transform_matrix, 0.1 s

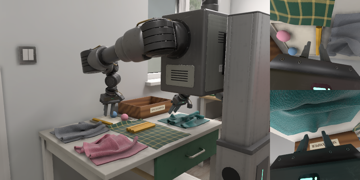R 490 -352 44, 57 0 -82, -1 100 0, 45. L 633 58 76, 27 -3 -96, 12 99 0, 30. Base. Camera -420 796 410, 74 -66 -15, -67 -74 0
right matrix: -0.818 -0.006 0.575 0.490 -0.005 1.000 0.003 -0.352 -0.575 -0.001 -0.818 0.044; gripper: 0.045
left matrix: -0.954 0.116 0.275 0.633 0.113 0.993 -0.028 0.058 -0.276 0.004 -0.961 0.076; gripper: 0.030
base: 0.000 0.000 0.000

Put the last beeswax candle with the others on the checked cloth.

right matrix: -0.818 -0.006 0.575 0.490 -0.005 1.000 0.003 -0.353 -0.575 -0.001 -0.818 0.044
left matrix: -0.961 0.003 0.276 0.651 0.004 1.000 0.003 0.063 -0.276 0.004 -0.961 0.075
